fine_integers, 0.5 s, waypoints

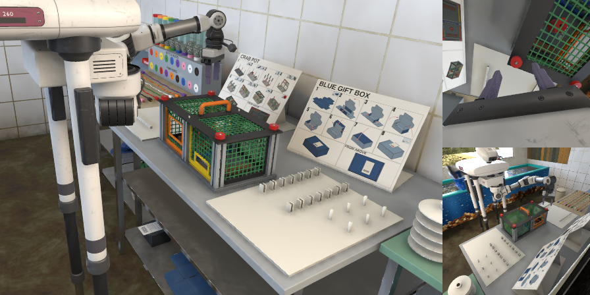R 716 264 1038, 0 1 -100, -83 -56 0, 64. Base. Camera -86 -980 1405, 52 75 -41, 83 -55 6
71586,26391,103803,-27700,14704,39,6428,0,0,0

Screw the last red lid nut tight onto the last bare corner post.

71563,26381,107985,-27698,14714,50,8006,-1,-5,0
